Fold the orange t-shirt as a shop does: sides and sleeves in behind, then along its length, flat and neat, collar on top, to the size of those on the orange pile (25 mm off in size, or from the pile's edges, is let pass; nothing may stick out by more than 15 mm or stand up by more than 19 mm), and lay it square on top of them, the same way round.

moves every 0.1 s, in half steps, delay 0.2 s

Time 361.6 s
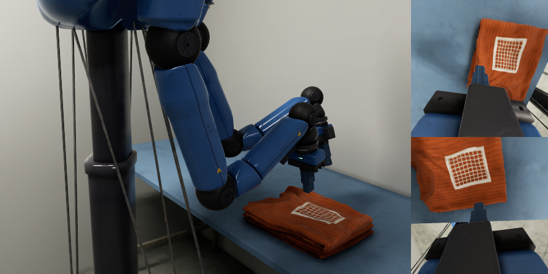C515 R576615532518597515567499426000e507595483 L605613584524593473425500434000e521594583

R479498517 L497504526
R479500517 L495504526
R479500515 L495504528
R481498515 L497502526498498498500
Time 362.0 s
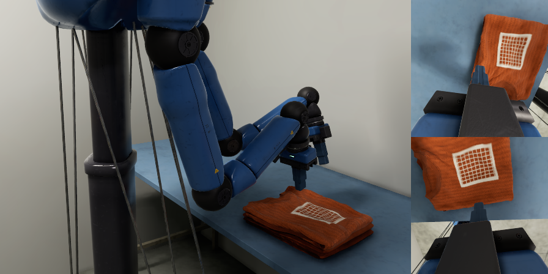C515 R571614536518597516567500426000e505596483 L604614590524593472425500434000e521594585

R488498509 L499500514
L498500504500500500500
L500500500
R500500500
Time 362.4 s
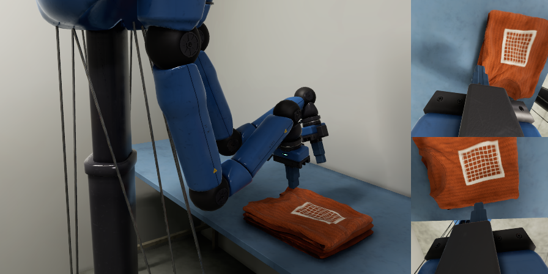C515 R568614539518597516567500426000e504596484 L603614594525592472426500433000e521594586

hold
hold
L493508510502500502500
L485516521504500504500
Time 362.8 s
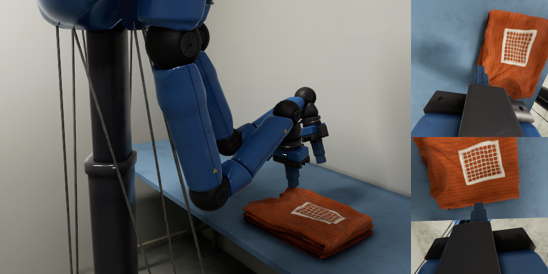C515 R568614539518597516567500426000e504596484 L604614594525593472426500433000e521594586

L483518525506500506500
L483516525506500506500
L483516525506500504500
L483518525506500504500
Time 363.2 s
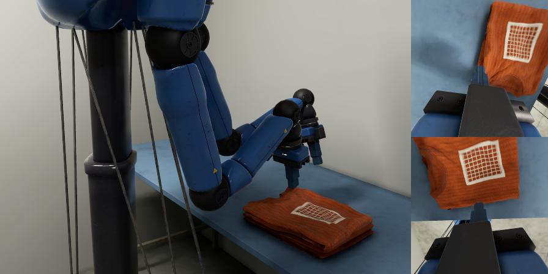C515 R568614539518597516567500426000e504596484 L601618599522594475426500433000e519594586

L483518525506500506500
L483516525506500506500
L483516525506500506500
L485516523504500504500
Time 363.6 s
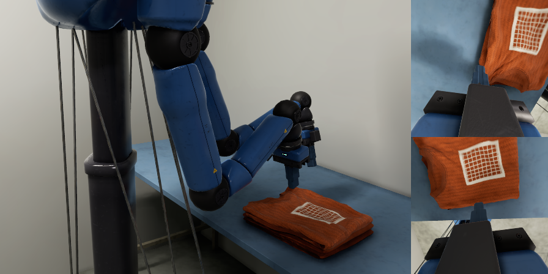C515 R568614539518597516567500426000e504596484 L597622604519596479425500433000e518594587

L491510512502500502500
hold
L500500500
hold
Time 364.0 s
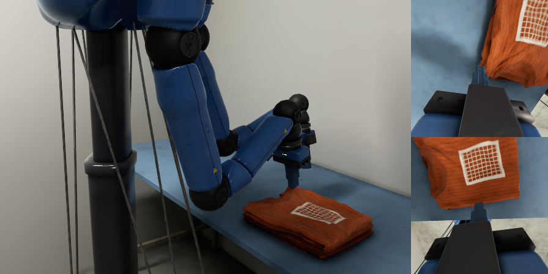C515 R568614539518597516567500426000e504596484 L594624608516597482425500433000e517595587

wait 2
L494502500502500502500
L490508499
L486516499504500504500
L480520499504500504500
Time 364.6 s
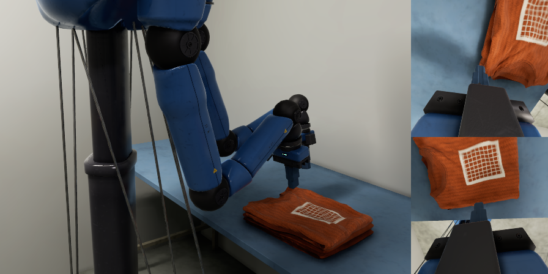C515 R568614539518597516567500426000e504596484 L593625608516597483425500433000e516595587

L476524497506500506500
L472530499508500508500
L472532499508500508500
L474532499508500508500
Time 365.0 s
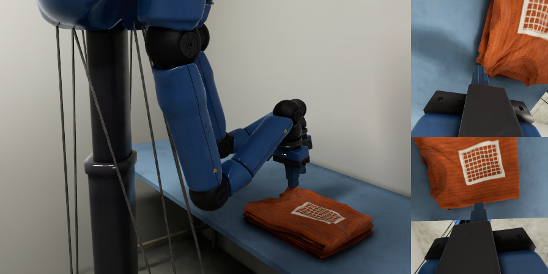C515 R568614539518597516567500426000e504596484 L588631608511599488425500433000e512596584

L478536499508500508500
L484538501508500508500
L490538501506500506500
L496538500
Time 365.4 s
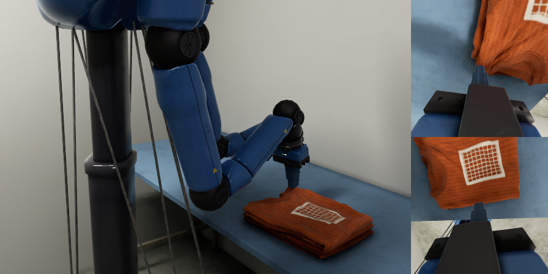C515 R568614539518597516567500426000e504596484 L584639608505600494425500433000e508598582

L500534500
L500528500
L498522498
L498514498
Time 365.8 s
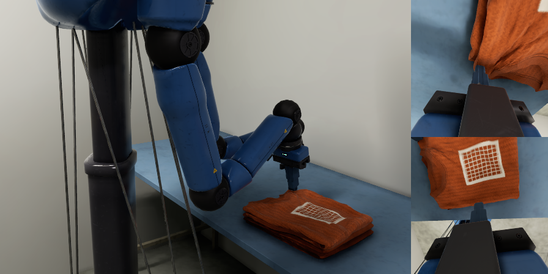C515 R568614539518597516567500426000e504596484 L583647608504600495425500433000e507598581

L500508500
L500502500
hold
hold
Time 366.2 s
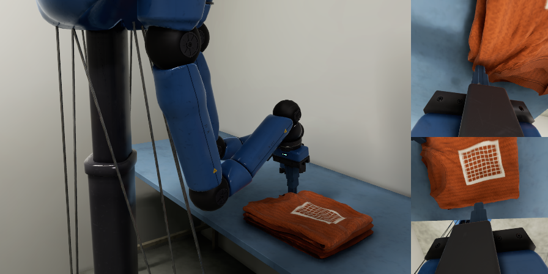C515 R568614539518597516567500426000e504596484 L583649608504600495425500433000e506598581

hold
L500500500
L500502500
L500504500
L500504500
L500504500
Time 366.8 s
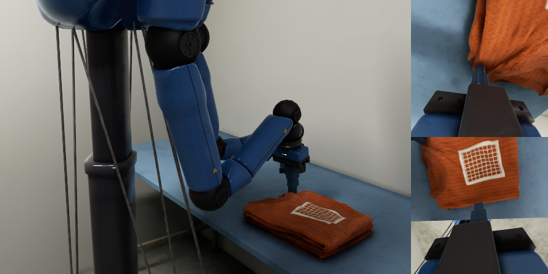C515 R568614539518597516567500426000e504596484 L583649608504600495425500433000e506598581

L500504500
L500504500
L502502502
L502500506
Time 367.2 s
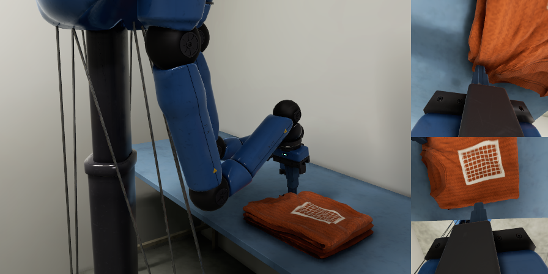C515 R568614539518597516567500426000e504596484 L583650608504600495425500433000e506598581

L502502506
L502504506
L502502506
L504500506
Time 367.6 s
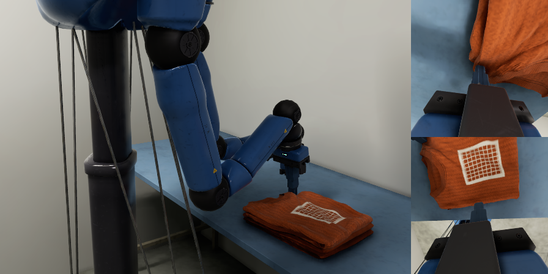C515 R568614539518597516567500426000e504596484 L584651609504600495425500433000e507598582

L504502506
L502502506
R500500500 L502502506
L502502504
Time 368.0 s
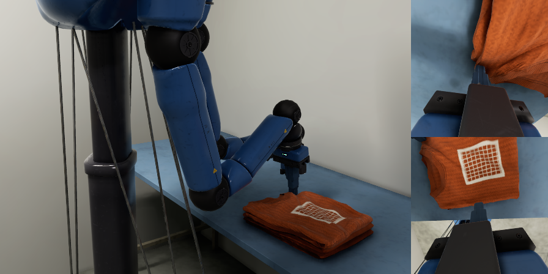C515 R568614539518597516567500426000e504596484 L584651610504600495425500433000e508597582

hold
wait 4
L500494502
L500484502
L502474500
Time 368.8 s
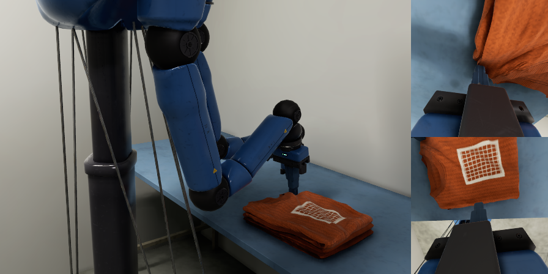C515 R568614539518597516567500426000e504596484 L585651611504600495425500433000e509597583

L502468500
L500460500
L502454500
L510452499494502496500
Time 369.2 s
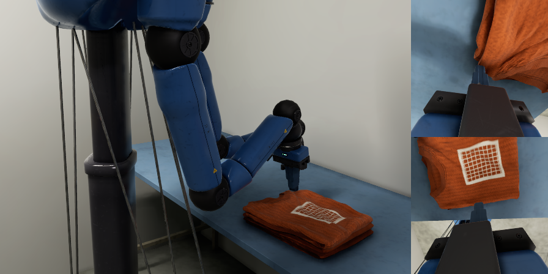C515 R568614539518597516567500426000e504596484 L585645611504600495425500433000e509597583

L518454497490502491500
L526458497489500489500
L532464494490500491500
L532470494490500493500
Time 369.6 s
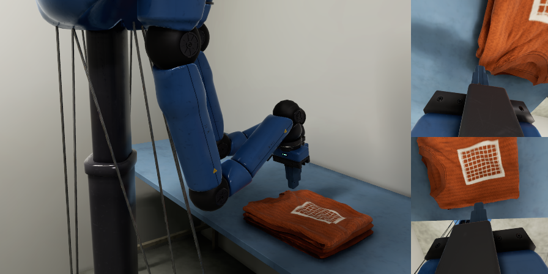C515 R568614539518597516567500426000e504596484 L588635610509599490425500434000e512596585

L526476495492500494500
L520480495494500494500
L514486495
L508492498498500498500
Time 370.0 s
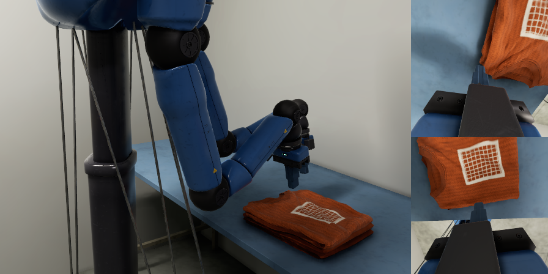C515 R568614539518597516567500426000e504596484 L594628609515598483425500434000e516595587

hold
hold
hold
L502506502498500504500
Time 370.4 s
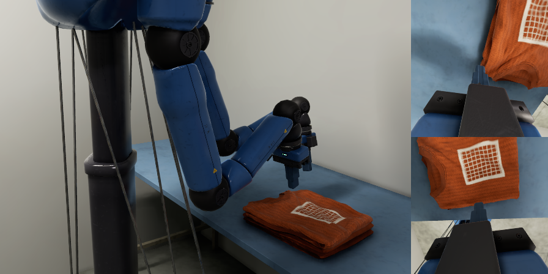C515 R568614539518597516567500426000e504596484 L596627609516597482425500434000e517594587

L506512502496500508500
L508518502495502512500
L510524503491504518500
L512528503489504523500
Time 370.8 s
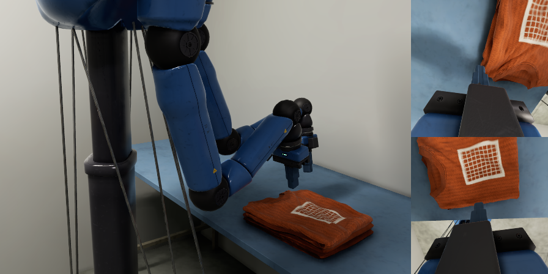C515 R568614539518597516567500426000e504596484 L597630609510597479425494434000e521593589

L512530503487504525500
L510530501487506525500
L506530498487506525500
L502534494487504525500
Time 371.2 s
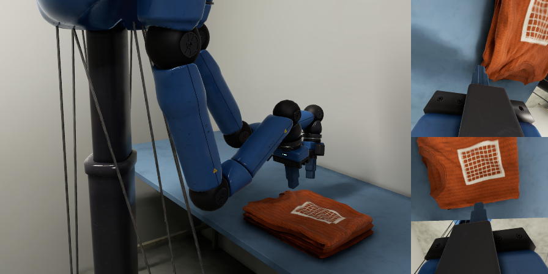C515 R568614539518597516567500426000e504596484 L599636610491595470425474439000e532587594

L500536494489504525500
L500536494491502522500
L500534494493502518500
L498526494495502512500
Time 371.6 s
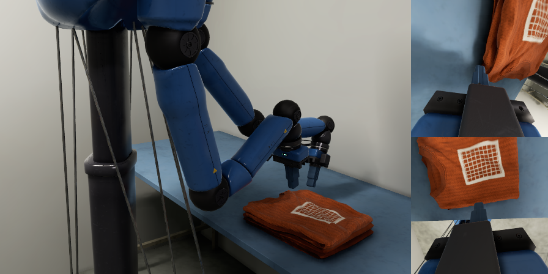C515 R568614539518597516567500426000e504596484 L600644609473588462431455444000e544578599

L498516496494500508500
L498508498498500506500
L498500500500500502500
hold
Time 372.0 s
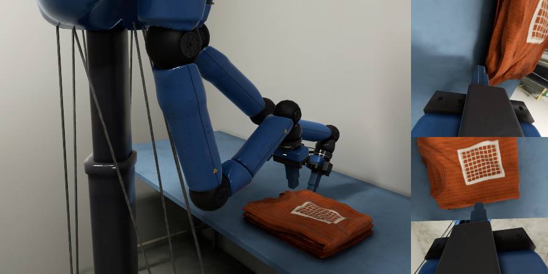C515 R568614539518597516567500426000e504596484 L599648608465584459434447447000e552570602

L500500500
hold
hold
hold
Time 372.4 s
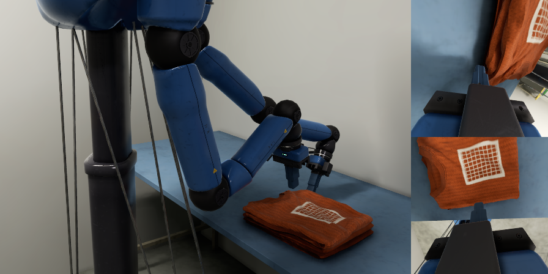C515 R568614539518597516567500426000e504596484 L599649608466584459434447447000e551570602

L496500498
L494500494
L492500492
L492498492
L490500493
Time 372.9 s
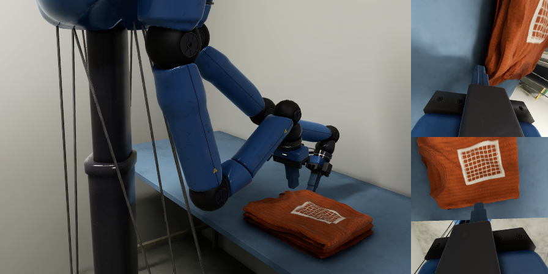C515 R568614539518597516567500426000e504596484 L599649607466585459434447447000e549572601

L490500491
L490500491
L490500493
L490500491
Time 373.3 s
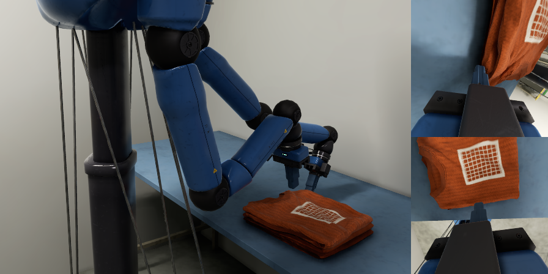C515 R568614539518597516567500426000e504596484 L596649605466585459434447446000e546576599

L488500491
L490500493
L490500491500502500500
L490500491
